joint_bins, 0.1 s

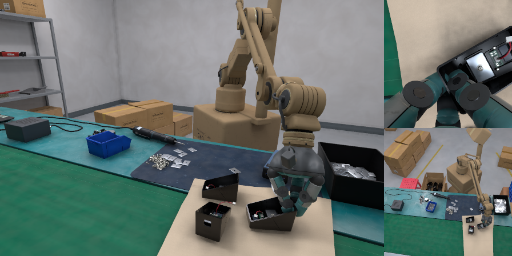R joints -70 56 125 -7 67 159, 314 711 51, 24 34 -91, 9 -94 -32, 0, tips 0 -9 119, 10 6 120, -7 4 118. Torso joints 5. Camera 656 980 342, -37 -87 -32, -92 38 2

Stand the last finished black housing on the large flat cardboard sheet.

128 128 128 128 128 128 0 128 128 128 129 129 129 128 128 128 128
